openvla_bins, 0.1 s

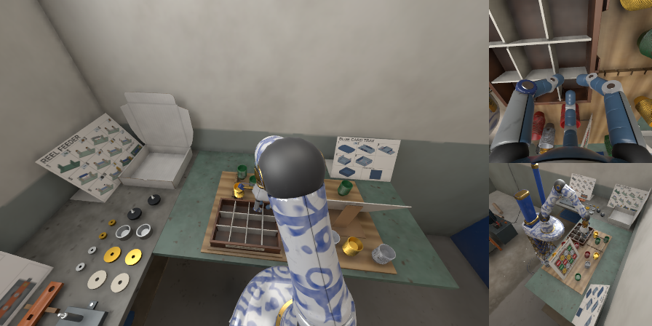R 80 185 759, 4 73 68, 64 -55 54, 24, tips 0 -20 147, 17 10 147, -17 10 147. Base. Camera 1567, 0 -73 -68

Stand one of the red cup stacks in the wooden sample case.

133 123 122 127 124 125 100 128 124 128 132 130 128 124 130 128 128 128 128
